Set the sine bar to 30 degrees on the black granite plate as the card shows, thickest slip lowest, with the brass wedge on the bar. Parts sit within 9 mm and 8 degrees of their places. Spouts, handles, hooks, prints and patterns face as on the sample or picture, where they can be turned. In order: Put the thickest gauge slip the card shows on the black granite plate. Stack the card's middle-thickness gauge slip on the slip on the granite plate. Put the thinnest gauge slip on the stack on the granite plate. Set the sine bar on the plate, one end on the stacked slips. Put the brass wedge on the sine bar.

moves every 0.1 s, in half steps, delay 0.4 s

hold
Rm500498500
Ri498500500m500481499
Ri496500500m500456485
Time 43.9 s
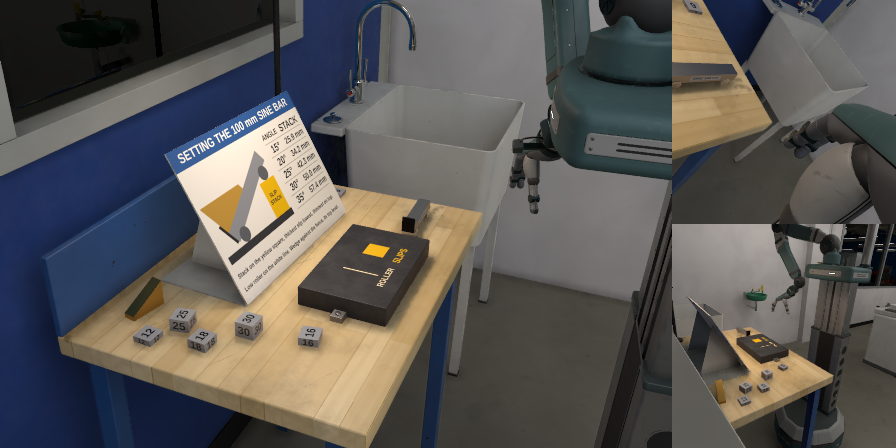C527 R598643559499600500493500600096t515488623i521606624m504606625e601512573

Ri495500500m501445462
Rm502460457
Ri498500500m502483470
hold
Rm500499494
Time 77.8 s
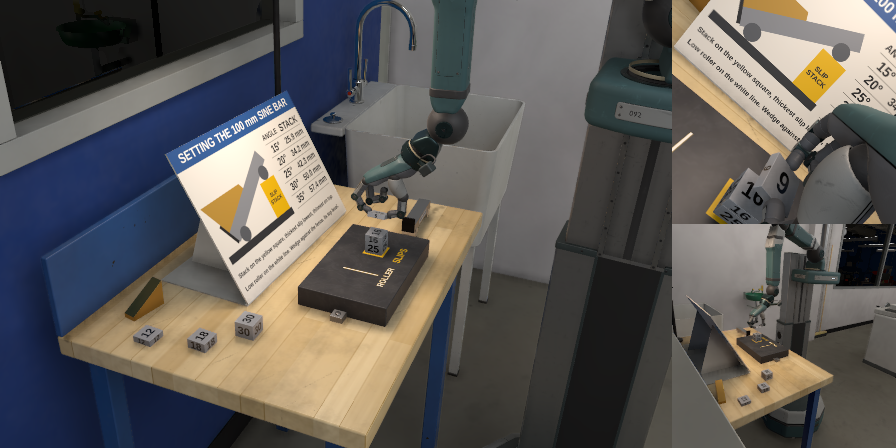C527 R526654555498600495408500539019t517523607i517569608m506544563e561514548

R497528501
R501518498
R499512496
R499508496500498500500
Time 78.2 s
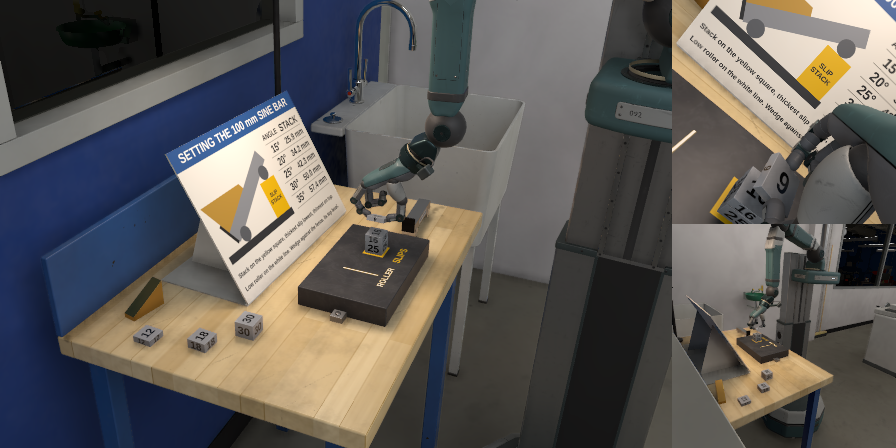C527 R525658555499600495408501538019t517523607i517569608m506544563e559519548

R499510497t500507497i501493497
Rt500503499i500497499
Rt500499500i500501500
Rt500496500i500503500
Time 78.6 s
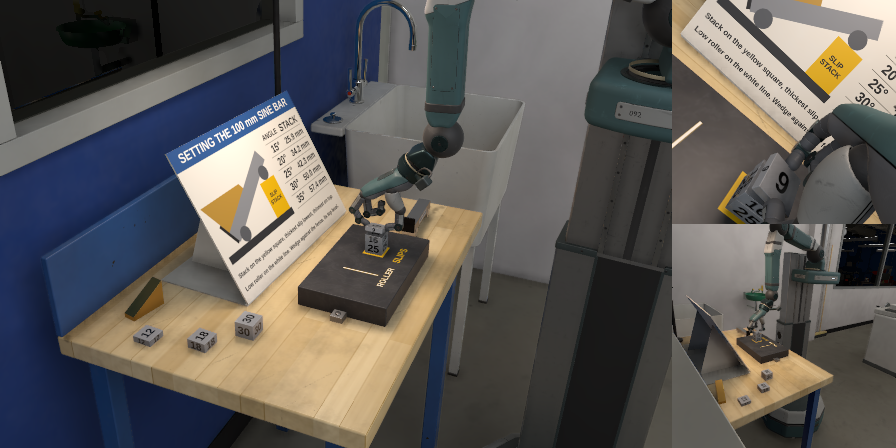C527 R525662555499600495408501538019t517523607i517570608m506544563e559521548

Rt498494501i499505500
Rt498494501i499505500m500499505
Rt500498500m500499507
Ri500501500m500499507
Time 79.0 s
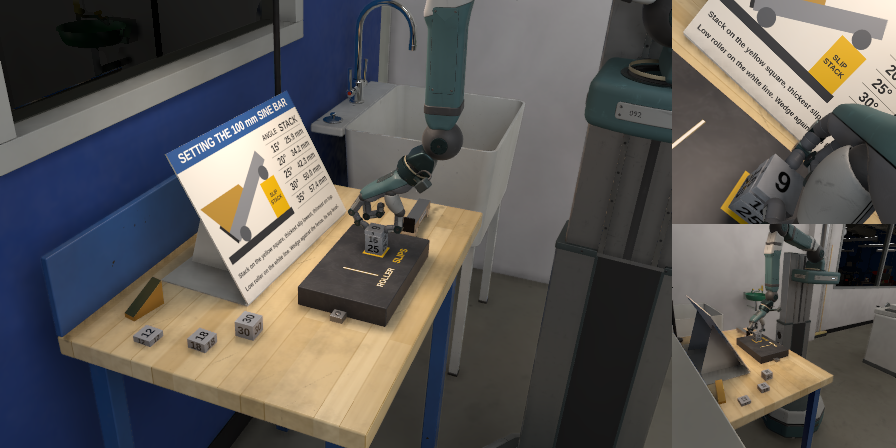C527 R525663554499600495407501538019t517523606i517570608m506544563e558522548

Rm500500506
hold
hold
R500488500t500498501i500502500
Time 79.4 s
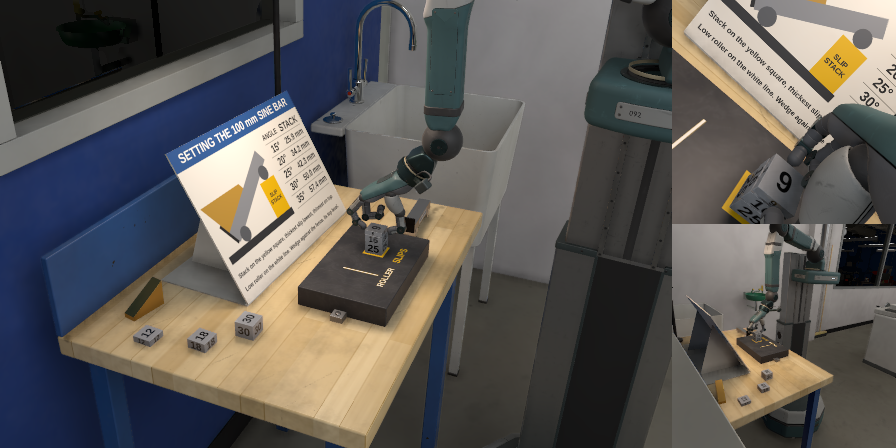C527 R525663554499600495407501538027t516517607i516576608m506543569e558522548

R500474500m500500501
R500456500
R501448498
R500452500
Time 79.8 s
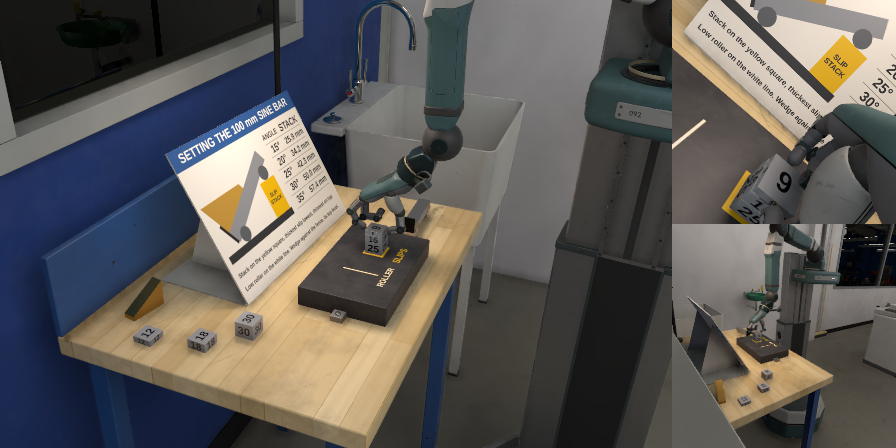C527 R525663554499600495407501538027t516518607i516576608m506543573e558522548

R500464500
R500480500
hold
hold
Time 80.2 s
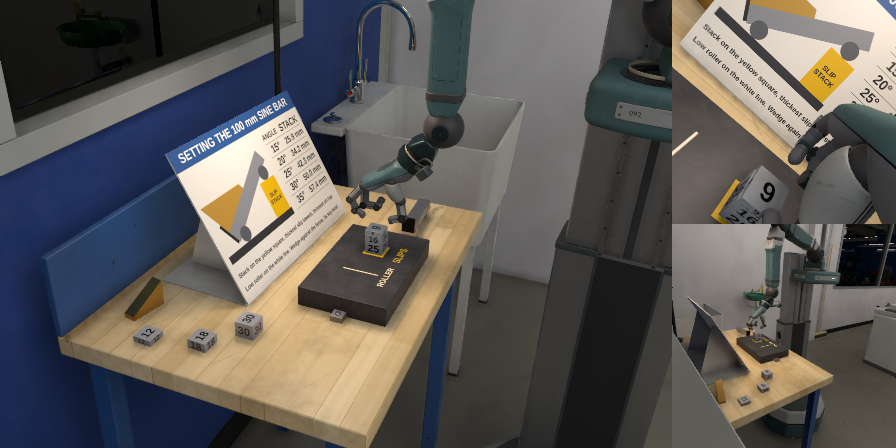C527 R525654554499600495407501538030t516516607i516578608m506543574e561513547

hold
Ri500501502m500500501
Rt501496507i500507510m499501511
Rt501487515i501517516m498512532
